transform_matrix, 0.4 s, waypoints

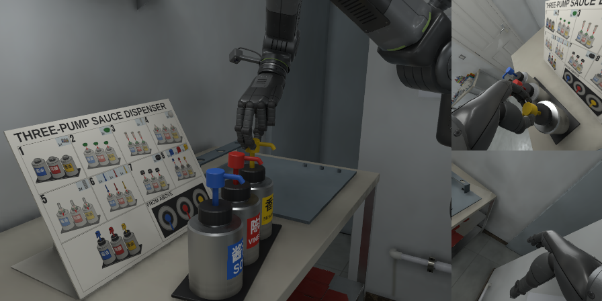R 630 -316 370, 0 0 -100, 83 56 0, 96, tips 15 -12 123, 21 106 124, 4 106 125, -13 107 122, -28 104 102. L 206 481 208, -4 0 -100, 63 -77 -3, 23, tips 15 -29 124, 24 -67 125, 6 -66 125, -10 -42 56, -22 -42 51. Base. Camera -547 831 421, 90 -35 -27, -36 -93 0
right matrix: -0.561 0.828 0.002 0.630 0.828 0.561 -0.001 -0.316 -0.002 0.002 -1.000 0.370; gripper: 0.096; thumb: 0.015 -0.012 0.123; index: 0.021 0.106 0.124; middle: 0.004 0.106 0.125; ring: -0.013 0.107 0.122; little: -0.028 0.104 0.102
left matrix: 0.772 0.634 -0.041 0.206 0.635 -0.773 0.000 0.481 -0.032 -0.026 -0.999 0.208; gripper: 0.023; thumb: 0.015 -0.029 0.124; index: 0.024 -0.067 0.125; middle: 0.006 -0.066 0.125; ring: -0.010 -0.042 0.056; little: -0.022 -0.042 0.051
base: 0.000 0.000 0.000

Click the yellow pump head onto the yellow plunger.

right matrix: -0.561 0.828 0.002 0.630 0.828 0.561 0.000 -0.316 -0.002 0.002 -1.000 0.370
left matrix: 0.773 0.633 -0.041 0.205 0.633 -0.774 0.000 0.481 -0.032 -0.026 -0.999 0.208; gripper: 0.027; thumb: 0.015 -0.026 0.124; index: 0.024 -0.070 0.125; middle: 0.006 -0.069 0.125; ring: -0.010 -0.042 0.057; little: -0.021 -0.041 0.051
